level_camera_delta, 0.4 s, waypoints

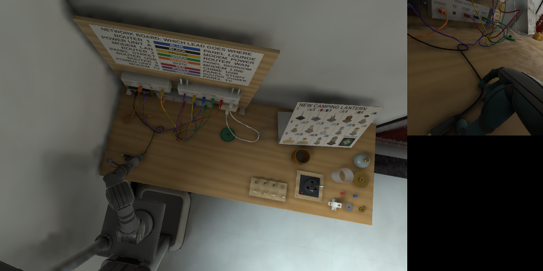R -370 1353 145, -15 87 48, 95 0 31, 45, tips 14 0 94, 13 79 95, 6 37 62. Base. Camera 1356, 1 98 19, 100 -1 0

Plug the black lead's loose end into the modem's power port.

R499444500500500500492t499505501i500495501m500500500
